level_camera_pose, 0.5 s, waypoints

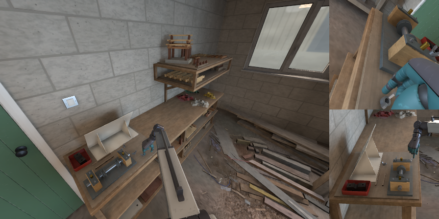R -140 825 645, 0 100 0, -89 0 -46, 26, tips 15 16 122, 15 79 123, 7 36 87, -9 31 78, -18 32 70. Base. Camera 1685, 0 53 85, 100 0 0
R465706411500600500411500454026t500500500i500500500m500500500r500500500l500500500 B500500500

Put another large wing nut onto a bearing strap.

R460705412499600500401499510030t500497500i500502500m500499499r500500499l500501500
